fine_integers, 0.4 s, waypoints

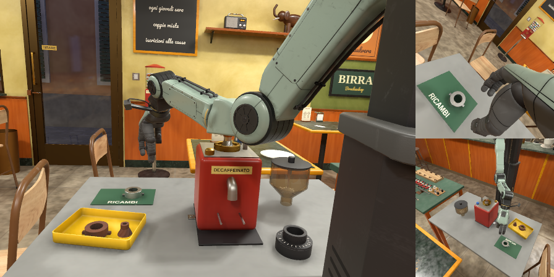R 538 509 165, -1 -1 -100, 87 49 -1, 67, tips 19 13 149, 31 99 150, 8 99 150, -13 48 79. Camera -325 216 418, 97 11 -21, 12 -99 5
53850,50947,16523,-15841,-27119,207,6735,1915,1292,14872,3101,9925,14995,822,9950,14977,-1335,4847,7939

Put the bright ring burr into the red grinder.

55317,56706,12422,-15729,-27217,9,6755,1926,1269,14871,3098,9940,14995,818,9963,14979,-1333,4846,7948
